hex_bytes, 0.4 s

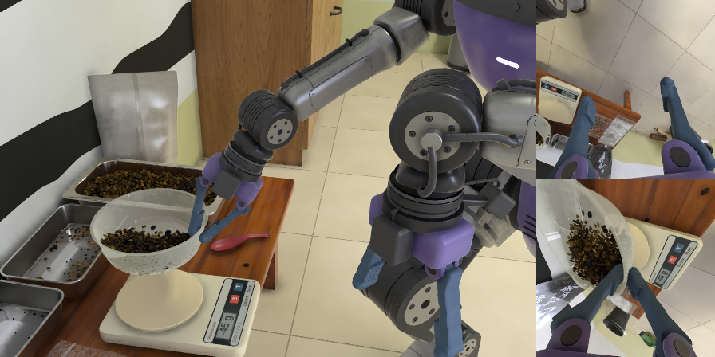R -108 482 660, -51 85 -13, 85 46 -27, 2. L 136 378 383, 0 100 0, 54 0 -84, 100. Camera 636, 0 51 86, 100 1 0

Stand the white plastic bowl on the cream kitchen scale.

6B29BB9EA82281F83CFFF800800800800800800000
